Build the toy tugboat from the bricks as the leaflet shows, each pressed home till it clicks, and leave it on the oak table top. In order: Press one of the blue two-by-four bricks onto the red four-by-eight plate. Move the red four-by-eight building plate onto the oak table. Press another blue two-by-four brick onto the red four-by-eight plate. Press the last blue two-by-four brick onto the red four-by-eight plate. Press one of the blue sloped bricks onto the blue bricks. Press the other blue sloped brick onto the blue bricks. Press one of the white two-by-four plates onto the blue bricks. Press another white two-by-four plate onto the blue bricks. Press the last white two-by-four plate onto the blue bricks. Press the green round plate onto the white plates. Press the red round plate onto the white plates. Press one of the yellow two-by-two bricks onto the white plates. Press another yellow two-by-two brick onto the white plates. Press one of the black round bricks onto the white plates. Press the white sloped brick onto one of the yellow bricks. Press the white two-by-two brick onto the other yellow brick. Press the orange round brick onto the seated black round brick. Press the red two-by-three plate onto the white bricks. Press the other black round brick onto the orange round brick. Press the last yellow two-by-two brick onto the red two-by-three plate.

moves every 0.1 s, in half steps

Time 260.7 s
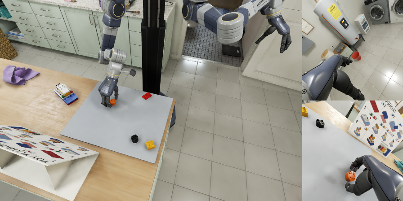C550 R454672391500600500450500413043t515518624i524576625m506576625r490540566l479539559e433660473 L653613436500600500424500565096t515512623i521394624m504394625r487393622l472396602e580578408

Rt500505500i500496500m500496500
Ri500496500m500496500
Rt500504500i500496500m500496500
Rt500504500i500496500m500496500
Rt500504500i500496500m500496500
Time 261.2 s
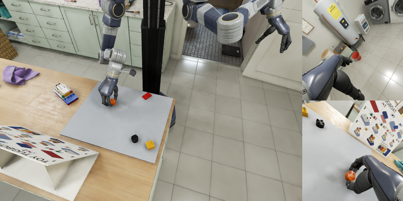C550 R454672391500600500450500413030t515524624i524569625m506569625r490540566l479539559e433660473 L653613436500600500424500565096t515512623i521394624m504394625r487393622l472396602e580578408

Rt500504500i500496500m500496500
Rt500501500i500496500m500496500
Rt500503499i500499500m500499500
Rt501513497i499496499m500496499r500500498l500500498
Rt502523494i499492498m500492497r500500497
Rt502524493i498489497m500490496r500500497l501500497
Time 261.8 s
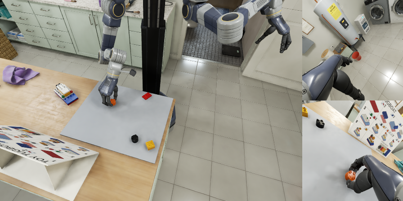C550 R454672391500600500450500413025t515527624i524567625m506567625r490540564l479539558e433660473 L653613436500600500424500565096t515512623i521394624m504394625r487393622l472396602e580578408

R499496504t502523492i498487496m500488495r500500497
R497476503t502523492r500500497l501501498
R492452503500502500500r500500497l500500498
R475434510500504500500r500500497l500500498
R451428516500508500500
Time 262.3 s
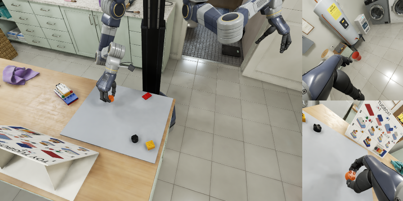C550 R451662392500600500449500414024t515528624i523567625m507567625r490540560l479540554e429658466 L653613436500600500424500565096t515512623i521394624m504394625r487393622l472396602e580578408

R427440523500512500500r500501497l500501498e466482487
R409460529500516500500e472490513
R400478532500518500500e482500530
R398490532500518500500r500501499l500501498e492504538
R398496532500518500500e496506539
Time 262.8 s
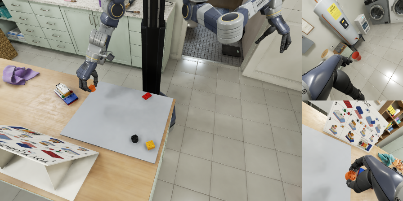C550 R427652398500600500437500422024t515528624i523567625m507567625r490541557l478541552e423656470 L652613436500600500424500565096t515512623i521394624m504394625r487393622l472396602e580578408

R398500532500518500500e497504535
R398500532500518500500r499501499e495502530
R397500533502518501500e493498525
R397500533501518503500e488496521
R400500532499518502500e485494518
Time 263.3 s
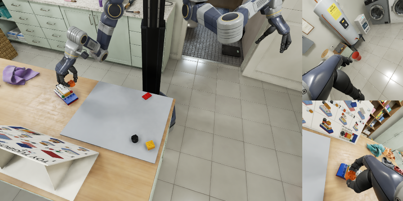C550 R399653407501600500425501434024t515528624i523567625m507567625r490542556l478542551e422656479 L652613436500600500424500565096t515512623i521394624m504394625r487393622l472396602e580578408

R407498531500516500500e482492514
R417500526500514500500e483490511
R436504521499512502500
R458508514499508502500
R479506509
